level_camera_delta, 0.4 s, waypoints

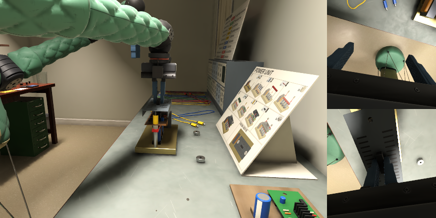R -14 145 716, -1 100 0, 100 1 -10, 11. L -127 3 1031, 0 100 0, -4 0 -100, 110. Camera 1107, 0 24 97, 100 -1 0

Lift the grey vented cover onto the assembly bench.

R490438469500498500489 L499500500500500500500
